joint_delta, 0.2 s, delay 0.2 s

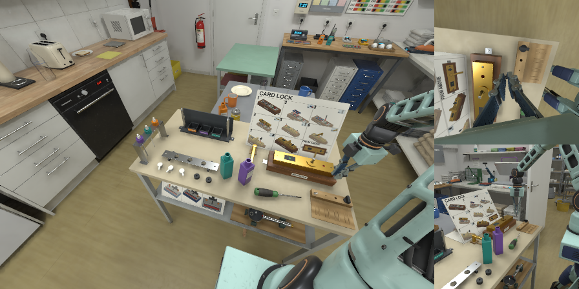R joints 36 31 17 102 -11 49 -125, 484 -195 124, 0 0 -100, -93 -36 0, 8. Torso joints 405. Base. Camera -5 159 681, 65 20 -73, 30 -95 0

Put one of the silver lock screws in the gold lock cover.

R520595579367423564204492 B500500500
